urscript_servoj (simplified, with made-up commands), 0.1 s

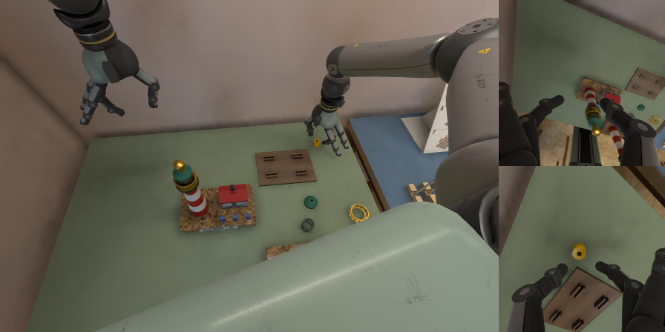R joints 91 51 -126 71 -59 12 -91, 548 -468 861, -4 -1 -100, -91 -41 4, 42, tips 0 -31 145, 23 103 129, 0 29 147, -23 102 130. L joints 129 9 -129 85 -62 41 -107, 585 74 1164, 0 1 -100, 0 -100 -1, 55, tips 0 37 145, 23 -102 129, 0 -36 147, -23 -103 129. Torso joints 817. Base. Head -21 57. Camera 122 -28 1529, 50 -19 -84, -36 -93 0
right: servoj([1.5942, 0.8836, -2.1999, 1.2458, -1.0271, 0.2049, -1.5837])
right: rq_move(170)
right: set_thumb([0.000, -0.031, 0.145])
right: set_index([0.023, 0.103, 0.129])
right: set_middle([0.000, 0.029, 0.147])
right: set_ring([-0.023, 0.102, 0.130])
left: servoj([2.2601, 0.1503, -2.2544, 1.4837, -1.0779, 0.7153, -1.8668])
left: rq_move(143)
left: set_thumb([0.000, 0.037, 0.145])
left: set_index([0.023, -0.102, 0.129])
left: set_middle([0.000, -0.036, 0.147])
left: set_ring([-0.023, -0.103, 0.129])
set_torso([0.817])
set_base([0.000, 0.000, 0.0000])
set_head([-0.3649, 0.9986])

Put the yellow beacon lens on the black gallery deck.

right: servoj([1.5461, 0.8820, -2.1427, 1.1991, -1.0392, 0.1864, -1.6188])
right: rq_move(171)
right: set_index([0.023, 0.102, 0.128])
right: set_ring([-0.023, 0.103, 0.129])
left: servoj([2.2578, 0.1519, -2.2534, 1.4875, -1.0764, 0.7112, -1.8639])
left: rq_move(142)
left: set_thumb([0.000, 0.038, 0.145])
left: set_index([0.023, -0.102, 0.130])
left: set_ring([-0.023, -0.102, 0.130])
set_torso([0.819])
